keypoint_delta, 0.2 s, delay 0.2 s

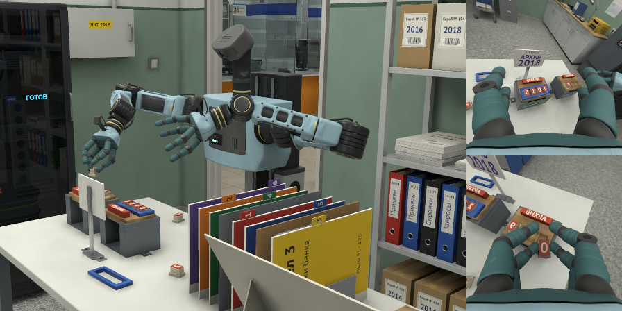R -430 419 1795, -31 65 -69, -91 0 42, 13, tips 19 -15 131, 19 15 131, -19 15 131, -19 -16 131. L -175 299 1570, -91 38 -16, -30 -33 90, 112, tips 19 66 131, 19 -66 131, -19 -66 131, -19 66 131. Base. Camera 596, 0 21 98, 100 -1 0

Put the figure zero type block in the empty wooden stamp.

R532509447442501527455501546t500500500i500500500m500496500r500505500 L500500500500500500500500500 B500500500
